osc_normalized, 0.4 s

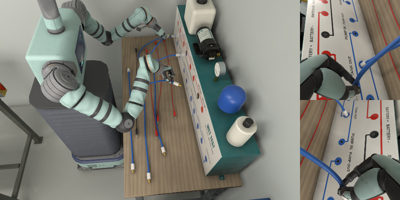R 515 -43 169, 42 -36 -83, 66 76 1, 1, tips 14 29 105, 16 47 106, 5 38 53. L 515 309 168, 45 33 -83, -61 79 -1, 0, tips 13 -33 104, 13 -50 105, 6 -38 53. Base. Camera 342 -739 1011, 5 57 -82, 100 -8 0

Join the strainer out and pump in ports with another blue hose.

[-0.016, 0.582, -0.144, -0.001, 0.033, 0.440, 0.99, 0.000, 0.000, 0.000, 0.000, 0.000, 0.000, 0.000, 0.000, 0.000, -0.020, 0.107, -0.130, 0.006, 0.022, -0.421, 1.00, 0.000, 0.000, 0.000, 0.000, 0.000, 0.000, 0.000, 0.000, 0.000, 0.000, 0.000, 0.000]
